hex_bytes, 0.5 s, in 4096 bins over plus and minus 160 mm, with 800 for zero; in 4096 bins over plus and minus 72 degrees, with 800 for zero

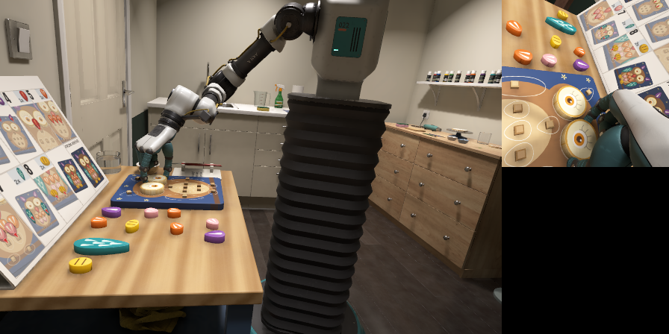R -227 271 744, 0 100 0, -53 0 -85, 34, tips 15 13 124, 15 79 125, 6 45 63, -10 42 56, -22 42 51. Base. Camera 305, 3 28 96, 100 -9 0

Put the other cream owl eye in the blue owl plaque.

8037EB7D180080080096C80374F80C7F88A880C800800800800800800800800800800800800
